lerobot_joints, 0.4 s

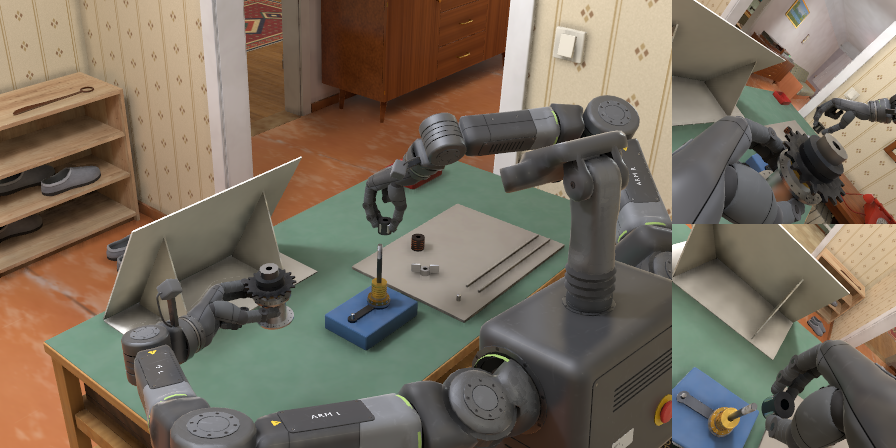R joints 128 35 -104 102 85 -69 60, 533 -94 216, 0 0 -100, 98 18 0, 19, tips 15 29 124, 24 63 125, 5 63 125, -11 42 56, -22 42 51. L joints 123 72 -128 93 6 59 165, 451 240 223, -42 -89 -15, -90 43 0, 34, tips 15 -23 124, 23 -71 125, 6 -71 125, -10 -43 56, -22 -42 51. Torso joints 223. Base. Camera -465 872 991, 67 -56 -49, -65 -76 0
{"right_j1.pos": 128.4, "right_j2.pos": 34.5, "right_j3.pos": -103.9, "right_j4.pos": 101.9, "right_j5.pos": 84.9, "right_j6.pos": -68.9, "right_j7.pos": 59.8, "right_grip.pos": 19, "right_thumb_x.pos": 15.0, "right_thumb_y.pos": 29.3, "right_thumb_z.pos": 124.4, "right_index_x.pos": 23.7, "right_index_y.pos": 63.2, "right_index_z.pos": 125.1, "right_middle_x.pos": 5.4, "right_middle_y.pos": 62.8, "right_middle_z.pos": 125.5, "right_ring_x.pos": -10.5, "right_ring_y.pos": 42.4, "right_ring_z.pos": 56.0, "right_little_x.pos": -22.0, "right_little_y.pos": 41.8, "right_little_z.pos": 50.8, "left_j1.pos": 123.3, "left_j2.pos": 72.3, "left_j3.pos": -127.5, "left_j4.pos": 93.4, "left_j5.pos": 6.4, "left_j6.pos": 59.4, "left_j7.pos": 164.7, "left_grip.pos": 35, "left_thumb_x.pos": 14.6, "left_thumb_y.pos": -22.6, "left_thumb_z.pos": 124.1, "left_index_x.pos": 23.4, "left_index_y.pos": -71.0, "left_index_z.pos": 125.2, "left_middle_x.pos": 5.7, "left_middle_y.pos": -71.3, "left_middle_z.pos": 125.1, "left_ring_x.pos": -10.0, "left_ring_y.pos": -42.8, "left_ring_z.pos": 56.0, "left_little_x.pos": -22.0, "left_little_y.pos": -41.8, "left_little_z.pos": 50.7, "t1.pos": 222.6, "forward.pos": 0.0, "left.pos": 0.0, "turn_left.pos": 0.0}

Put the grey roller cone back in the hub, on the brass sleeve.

{"right_j1.pos": 126.8, "right_j2.pos": 33.2, "right_j3.pos": -104.5, "right_j4.pos": 103.3, "right_j5.pos": 82.4, "right_j6.pos": -68.0, "right_j7.pos": 63.2, "right_grip.pos": 4, "right_thumb_x.pos": 14.0, "right_thumb_y.pos": 46.3, "right_thumb_z.pos": 119.4, "right_index_x.pos": 22.6, "right_index_y.pos": 56.0, "right_index_z.pos": 123.0, "right_middle_x.pos": 5.4, "right_middle_y.pos": 53.1, "right_middle_z.pos": 121.6, "right_ring_x.pos": -10.7, "right_ring_y.pos": 42.6, "right_ring_z.pos": 55.8, "right_little_x.pos": -21.5, "right_little_y.pos": 41.4, "right_little_z.pos": 51.4, "left_j1.pos": 123.4, "left_j2.pos": 72.3, "left_j3.pos": -127.5, "left_j4.pos": 93.5, "left_j5.pos": 6.4, "left_j6.pos": 59.4, "left_j7.pos": 164.9, "left_grip.pos": 20, "left_thumb_x.pos": 22.5, "left_thumb_y.pos": -60.6, "left_thumb_z.pos": 108.1, "left_index_x.pos": 21.5, "left_index_y.pos": -51.4, "left_index_z.pos": 119.3, "left_middle_x.pos": 4.9, "left_middle_y.pos": -54.3, "left_middle_z.pos": 118.2, "left_ring_x.pos": -10.2, "left_ring_y.pos": -43.0, "left_ring_z.pos": 55.9, "left_little_x.pos": -21.4, "left_little_y.pos": -41.4, "left_little_z.pos": 51.0, "t1.pos": 222.8, "forward.pos": -0.1, "left.pos": 0.1, "turn_left.pos": 0.0}
